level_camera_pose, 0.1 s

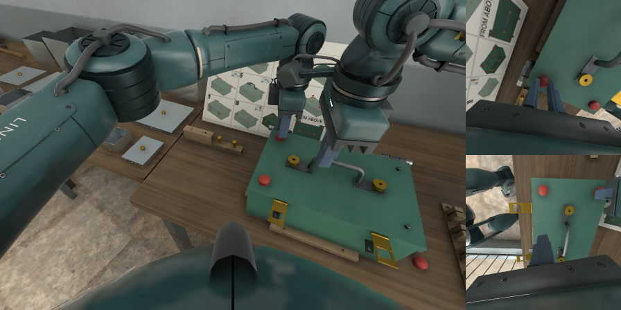R 152 263 227, 0 100 -1, 13 1 99, 0. L 122 341 391, 1 100 -1, -12 -1 -99, 17. Base. Head 0 48. Camera 1285, 0 74 67, 100 0 0
R538566307500600499513501599000 L531585348501600499488499401017 B500500500 E500500

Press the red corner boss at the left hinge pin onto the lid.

L530585348499600500488500401000
